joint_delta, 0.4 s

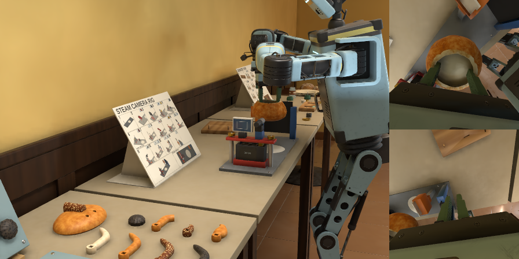R joints 116 44 -94 124 102 -89 95, 359 -165 1095, 0 0 -100, -27 -96 0, 14. L joints 98 38 -80 131 93 -97 18, 316 124 1063, 0 -2 -100, -97 -25 0, 63. Torso joints 498. Base. Camera 381 2009 1376, 13 -97 -22, -99 -13 -2

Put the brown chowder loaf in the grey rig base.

L424505441499387542489502 B500500500
